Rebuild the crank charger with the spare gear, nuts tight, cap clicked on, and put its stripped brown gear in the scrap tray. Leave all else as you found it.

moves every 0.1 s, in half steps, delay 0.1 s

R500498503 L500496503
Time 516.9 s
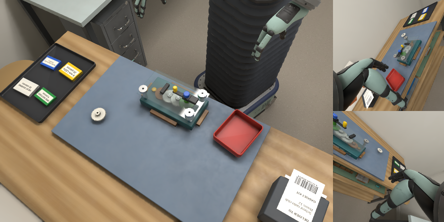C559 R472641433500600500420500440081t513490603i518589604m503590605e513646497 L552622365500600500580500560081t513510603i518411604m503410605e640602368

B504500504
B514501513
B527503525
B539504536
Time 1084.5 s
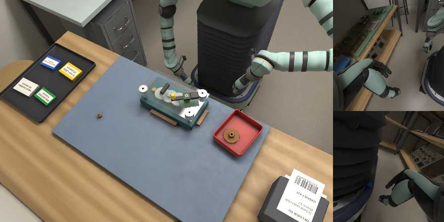C559 R505816477530594518551500414013t513521605i513557605m505537563e477712522 L559733412523590536583462541040t513487605i518435605m503435605e639664393

hold
hold
hold
hold
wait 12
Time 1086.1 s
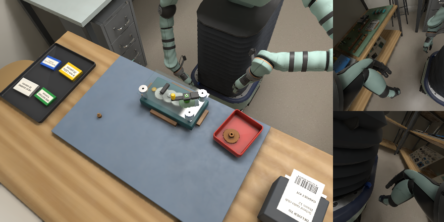C559 R505816477530594518551500414013t513521605i513557605m505537563e477712522 L559733412523590536583462541040t513487605i518435605m503435605e639664393

hold
hold
hold
hold
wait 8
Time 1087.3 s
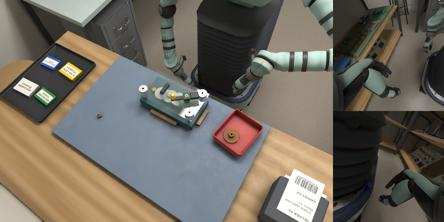C559 R505816477530594518551500414013t513521605i513557605m505537563e477712522 L559733412523590536583462541040t513487605i518435605m503435605e639664393

hold
hold
hold
hold
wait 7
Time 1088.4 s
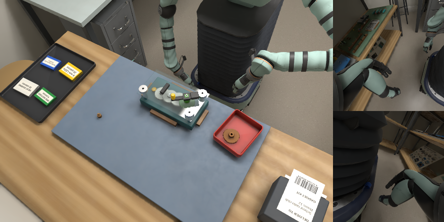C559 R505816477530594518551500414013t513521605i513557605m505537563e477712522 L559733412523590536583462541040t513487605i518435605m503435605e639664393

hold
hold
hold
hold
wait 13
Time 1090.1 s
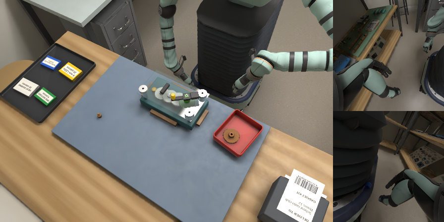C559 R505816477530594518551500414013t513521605i513557605m505537563e477712522 L559733412523590536583462541040t513487605i518435605m503435605e639664393

hold
hold
hold
hold
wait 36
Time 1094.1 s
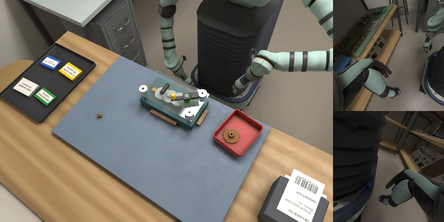C559 R505816477530594518551500414013t513521605i513557605m505537563e477712522 L559733412523590536583462541040t513487605i518435605m503435605e639664393

hold
hold
hold
hold
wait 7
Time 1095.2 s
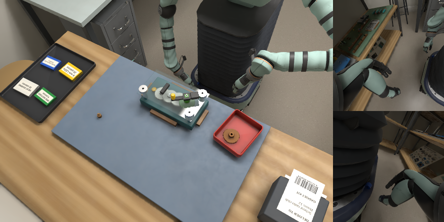C559 R505816477530594518551500414013t513521605i513557605m505537563e477712522 L559733412523590536583462541040t513487605i518435605m503435605e639664393

hold
hold
hold
hold
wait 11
